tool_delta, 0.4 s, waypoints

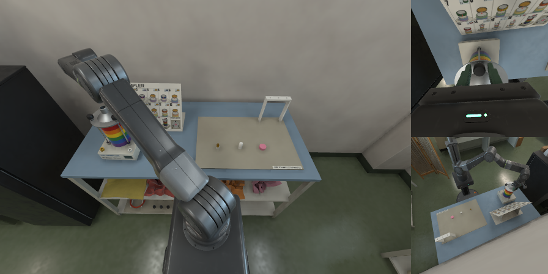R -485 535 687, 0 100 0, 100 0 -4, 38. Base. Head 1 49. Camera 1571, 0 76 65, 100 0 0

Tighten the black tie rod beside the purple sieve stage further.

R501500499500500503462 E499500
